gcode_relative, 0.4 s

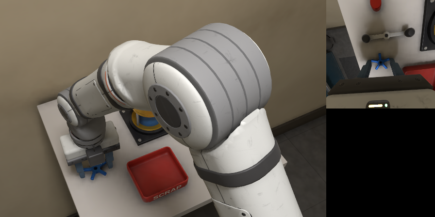R 550 140 14, 0 0 -100, -4 -100 0, 54. Camera 92 220 763, 56 -30 -77, -44 -90 3

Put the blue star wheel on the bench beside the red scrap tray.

G91 G1 X0.0 Y0.0 Z1.0 A0.0 B0.0 C0.0 S65.7
